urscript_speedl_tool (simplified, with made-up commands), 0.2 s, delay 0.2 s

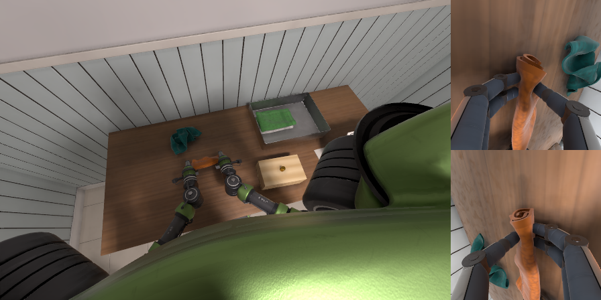R -22 835 338, -17 83 54, 25 57 -79, 16, tips 0 -17 145, 12 16 147, -12 16 147. L -188 835 284, -17 83 54, -26 -56 79, 16, tips 0 17 146, 12 -16 147, -12 -16 147. Base. Camera 875, 0 90 43, 100 0 0

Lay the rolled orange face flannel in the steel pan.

right: speedl(in_tool([-0.003, 0.006, -0.003, 0.05, -0.01, -0.02]), a=5)
right: rq_move(226)
right: set_thumb([0.000, 0.000, 0.000])
right: set_index([0.000, 0.000, 0.000])
right: set_middle([0.000, 0.000, 0.000])
left: speedl(in_tool([-0.001, -0.007, -0.002, -0.05, -0.02, 0.01]), a=5)
left: rq_move(225)
left: set_thumb([0.000, 0.000, 0.000])
left: set_index([0.000, 0.000, 0.000])
left: set_middle([0.000, 0.000, 0.000])
set_base([0.000, 0.000, 0.00])
